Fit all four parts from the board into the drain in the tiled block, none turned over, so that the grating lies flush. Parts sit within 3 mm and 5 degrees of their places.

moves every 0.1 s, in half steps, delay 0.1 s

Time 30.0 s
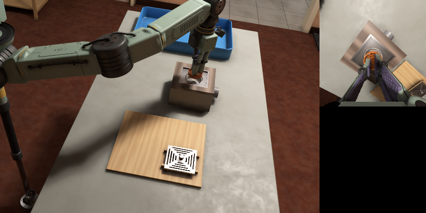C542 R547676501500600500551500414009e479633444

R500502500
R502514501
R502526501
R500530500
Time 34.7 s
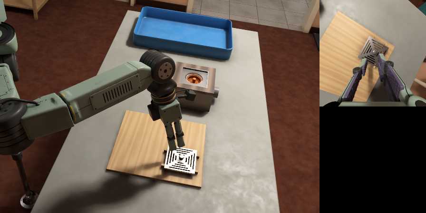C542 R527685419523597493535485407028e437639381

R530534492509500531500
R526540492507500527500
R514540497502500515500
R504536500
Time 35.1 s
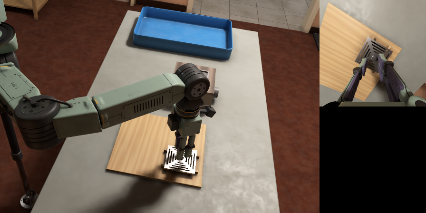C542 R533691418502600500537499407028e447642387

R500522500
hold
hold
hold
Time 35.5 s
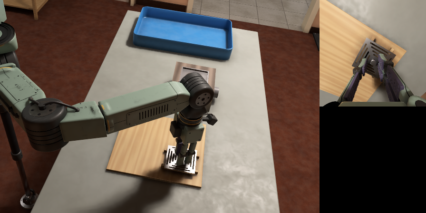C542 R533697418500600500537500407028e449644388

R500500500500500500478
hold
hold
hold
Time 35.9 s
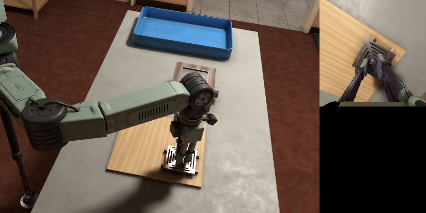C542 R533697418500600500537500407015e449644388

hold
hold
hold
hold
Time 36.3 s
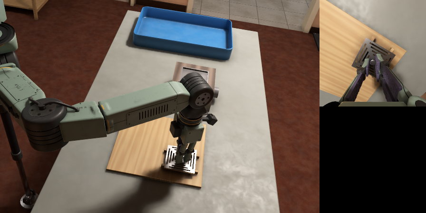C542 R533697418500600500537500407014e449644388

hold
hold
R501474503
R502444508
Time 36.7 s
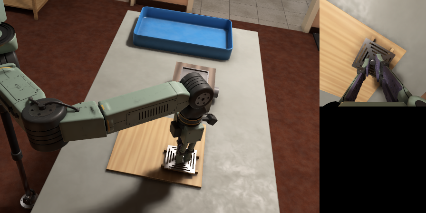C542 R533696418500600500537500407014e449644388

R504416516
R503408525
R507418551
R510440576
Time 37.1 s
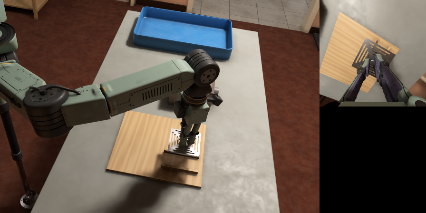C542 R534679422500600500537500407014e450637391

R515468593
R515490600
R516498605
R516500603
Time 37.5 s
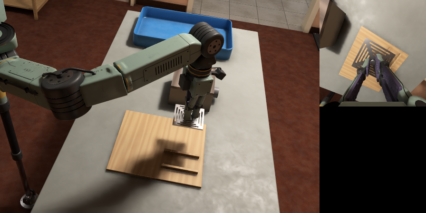C542 R538673446500600499537499407014e460631404

R515500604e543506556
R515502607
R516502605500502500500
R516500605
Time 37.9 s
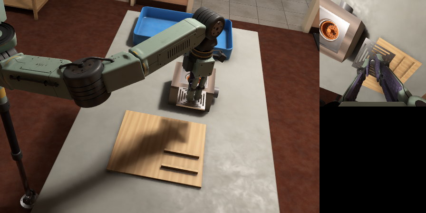C542 R541674465500600500536500407014e467632413

R516500603
R515500604
R515500604501500498500
R513504599
